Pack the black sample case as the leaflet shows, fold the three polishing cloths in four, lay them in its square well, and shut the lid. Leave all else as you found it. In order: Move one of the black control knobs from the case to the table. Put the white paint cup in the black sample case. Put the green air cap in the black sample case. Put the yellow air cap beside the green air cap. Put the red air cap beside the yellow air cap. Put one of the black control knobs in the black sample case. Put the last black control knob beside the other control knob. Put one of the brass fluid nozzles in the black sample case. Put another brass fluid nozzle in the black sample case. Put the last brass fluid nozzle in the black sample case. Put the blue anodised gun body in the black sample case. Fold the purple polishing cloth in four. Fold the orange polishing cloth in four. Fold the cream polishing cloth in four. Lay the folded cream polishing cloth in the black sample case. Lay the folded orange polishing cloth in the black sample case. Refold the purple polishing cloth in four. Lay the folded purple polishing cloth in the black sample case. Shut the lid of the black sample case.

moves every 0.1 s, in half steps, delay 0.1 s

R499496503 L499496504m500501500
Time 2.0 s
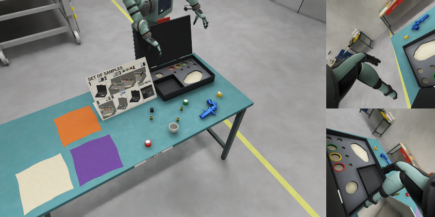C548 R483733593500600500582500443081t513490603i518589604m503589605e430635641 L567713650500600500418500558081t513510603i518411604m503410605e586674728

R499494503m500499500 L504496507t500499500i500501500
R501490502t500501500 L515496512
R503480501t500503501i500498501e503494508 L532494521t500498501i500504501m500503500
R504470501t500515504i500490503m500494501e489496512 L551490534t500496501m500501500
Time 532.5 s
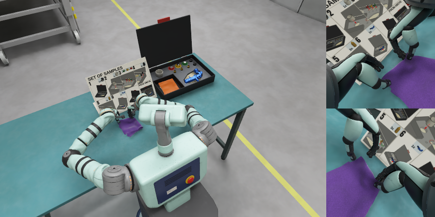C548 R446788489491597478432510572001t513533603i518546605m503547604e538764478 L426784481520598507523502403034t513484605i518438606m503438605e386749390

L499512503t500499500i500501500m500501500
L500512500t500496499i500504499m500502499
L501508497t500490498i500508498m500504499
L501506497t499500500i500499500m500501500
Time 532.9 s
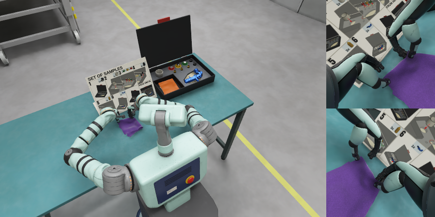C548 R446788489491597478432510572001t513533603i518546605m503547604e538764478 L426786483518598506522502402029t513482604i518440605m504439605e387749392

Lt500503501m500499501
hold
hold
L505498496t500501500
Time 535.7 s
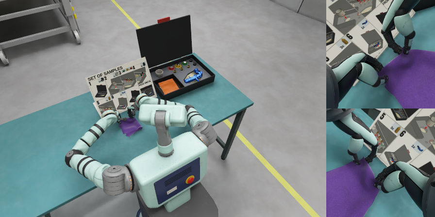C548 R446788489491597478432510572001t513533603i518546605m503547604e538764478 L427791482518598506522502402011t514469602i518448604m504443604e388752391

L502502493m500505500
L502502493t500495499i500505499m500505500
L502502493t500495499i500506499m500504500
L502504493t500494498m500503500
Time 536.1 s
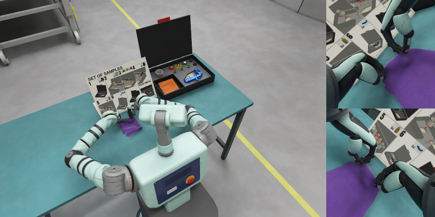C548 R446788489491597478432510572001t513533603i518546605m503547604e538764478 L427791481518598506522502403000t514463601i518451603m504449603e388752390

Lt501493497i499507498m500503500
L503504495t501492497i499508497m500503500
L504504492
hold
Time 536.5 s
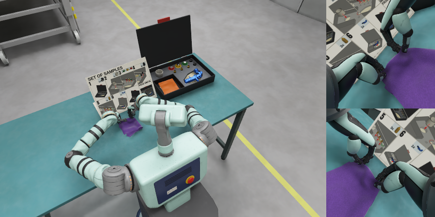C548 R446788489491597478432510572001t513533603i518546605m503547604e538764478 L428791480518598506522502403000t514463601i517452604m504453602e387752390

L503504495t501491497i500509497
Lm500502501
hold
Lt501491496i499510496
Lm500502500
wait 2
R501496497497500505500 L503492495t501490496
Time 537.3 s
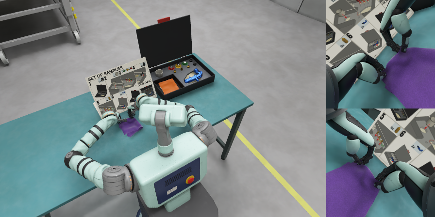C548 R446788489491597478432510572001t513533603i518546605m503547604e538764478 L428791480518598506522502402000t514462602i518452604m504454602e387752390

R503494497494500508500 L502480493
R506490494494500513500 L504470492m500502500
R510486491494500515500 L507464489t500495498i499507498m500501500
R511482488492500515500 L508462487t499500500i499504499m500499501
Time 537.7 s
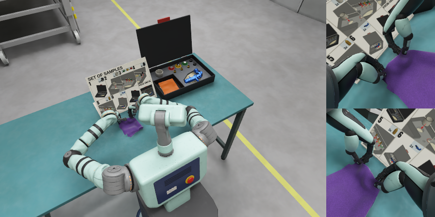C548 R446787488484595474431508572001t513533603i518546605m503547604e540766478 L428787479518598506522502402000t514462602i518451604m504454603e386751389

R510478486492500515500 L510460486i500505499
R511472484496502512500 L512458485499502503500t500499500
R513468481496502508500 L513456483499504503500
R511466477497502505500 L515454480499504503500t500497499m500501500
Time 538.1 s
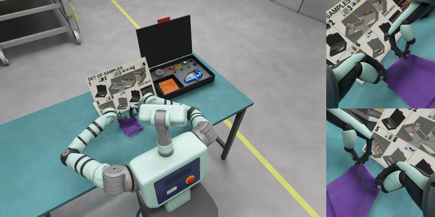C548 R448783485475592471431504572001t513533603i518546605m503547604e545768477 L430779476517598506522502402000t513464603i518453605m504453604e385746390

R513464475497504505500 L514452479497504503500
R513462477496504506500 L514452479497504503500
R513460477496502508500 L515452480499504503500i499504499
R513460477498502507500 L515452480499504503500
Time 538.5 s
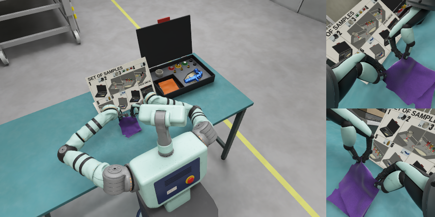C548 R451775480470590469433503574001t513533603i518546605m503547604e548766478 L433769472515599504519501402000t513464603i518453605m504454604e384739390

R513460477497504505500 L513452481497504503500
R511460477497504503500 L511452482497504503500
R510458478499504503500 L511452482499506503500t501496499
R508456479501506502500 L509452482501506502500
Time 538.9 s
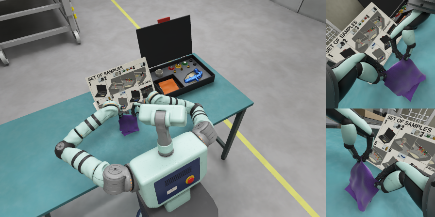C548 R453765475465588469435501576001t513533603i518546605m503547604e550762480 L436758467512599502515500401000t513464603i517453605m504454604e383731391

R508456479498506501500e489476510 L507452483499506503500
R508456479498506501500 L507454483498506501500m500501500
R508454479501506502500 L508452485498506501500
R508454479501506502500 L507452483499506503500
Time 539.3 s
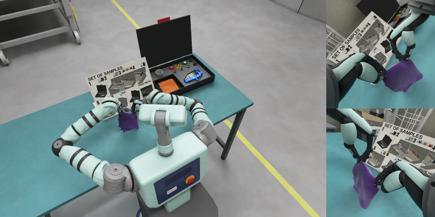C548 R455756471462588470439501579001t513533603i518546605m503547604e548756483 L437748464511599501510500401000t513464603i517453605m504454604e382724390

R508456479498506501500 L507454483501506502500i500505499
R506462481498506501500 L508460485500506500500
R505466484 L506464487498506501500i500505498
R504474488500502500500 L503474491t501495499m500501500
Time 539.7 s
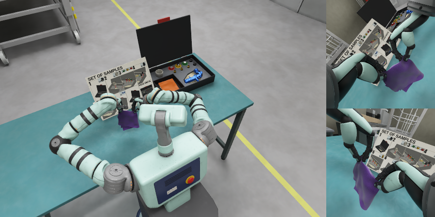C548 R456747467460587471443500582001t513533603i518546605m503547604e547748486 L439739461510599500506500400000t513465603i518454605m504455604e382717389

R504482492 L504482494
R503490495 L503490497t501495498
L501494497t501495498m500502499
hold
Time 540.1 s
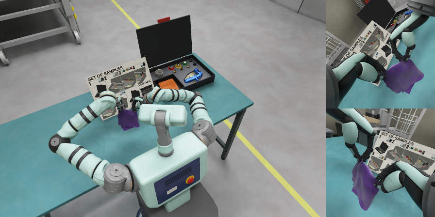C548 R457745466460587472443501582001t513533603i518546605m503547604e546743487 L439736460510599500505499400000t513464603i518453605m504455605e383714389

hold
hold
L501498497501502502500
hold
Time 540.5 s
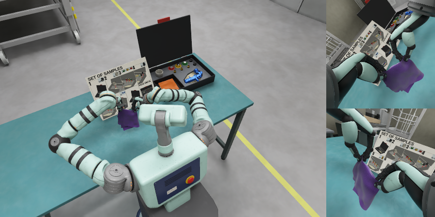C548 R457745466460587472443501582001t513533603i518546605m503547604e546743487 L439736460510599500505499400000t513464603i518453605m504455604e383714389

L501498497500500500500
hold
hold
hold
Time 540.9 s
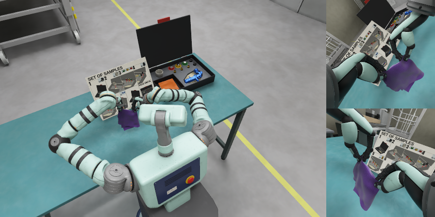C548 R457745466460587472443501582001t513533603i518546605m503547604e546743487 L439736460510600500504499400000t513464603i518453605m504455604e383714389

hold
hold
R501488502506498498500 L500494500502496499500
R500482506509496495500 L500490500503492497500
